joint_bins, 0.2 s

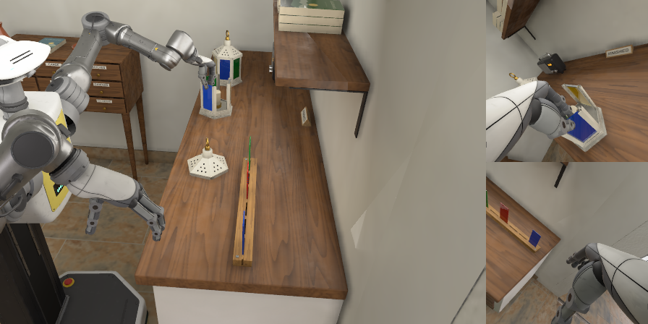R joints 10 101 36 113 -79 94 -148, 405 -389 1179, 0 0 -100, 100 0 0, 104, tips 9 -10 133, 25 112 135, 7 113 135, -11 113 131. L joints 115 109 -116 127 61 -77 91, 527 558 1040, 5 5 -100, -66 -74 -7, 0, tips 17 -43 134, 25 -58 135, 7 -57 135, -11 -46 60. Torso joints 619. Base. Camera 583 -923 1703, 6 82 -58, 100 -4 4

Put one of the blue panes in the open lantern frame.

128 129 128 128 128 127 128 255 128 128 128 128 128 128 128 128 128 128 128 128 127 128 128 128 127 129 129 0 128 128 128 128 128 128 128 128 128 128 128 128 128 128 128 128
